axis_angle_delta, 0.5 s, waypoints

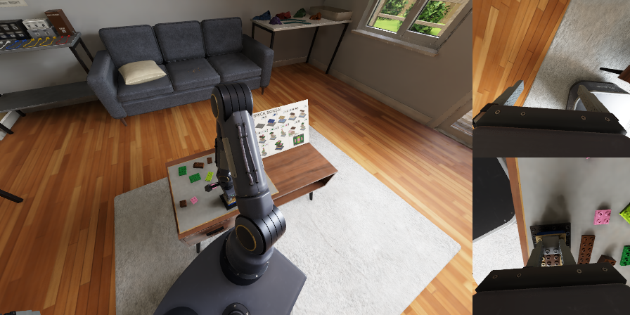R 298 -305 487, 0 0 -100, 94 -35 0, 30. L 421 437 597, 0 0 -100, 0 -100 0, 110. Base. Head -49 50. Camera 23 -57 1244, 42 -48 -77, -75 -66 0

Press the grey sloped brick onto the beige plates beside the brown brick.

right position: 0.0 0.1 -0.6; rotation: -0.44 0.52 -0.74 0.1; gripper: 0.0
left position: 0.0 0.0 0.0
base: 0.0 0.0 0.0
